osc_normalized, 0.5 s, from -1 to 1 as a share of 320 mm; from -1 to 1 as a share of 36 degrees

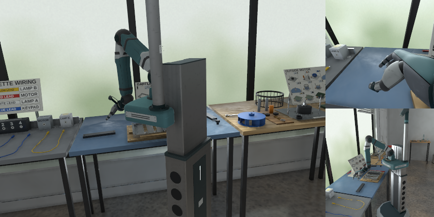R 551 -64 90, 56 40 -72, 59 -81 0, 38, tips 15 11 124, 15 83 125, 7 43 74. Base. Camera -682 979 573, 58 -77 -27, -81 -58 -6

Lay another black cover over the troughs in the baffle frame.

[-0.065, 0.283, -0.040, 0.012, 0.002, 0.288, 0.21, 0.000, 0.000, 0.000, 0.000, 0.000, 0.000, 0.000, 0.000, 0.000, 0.000, 0.000, 0.000]
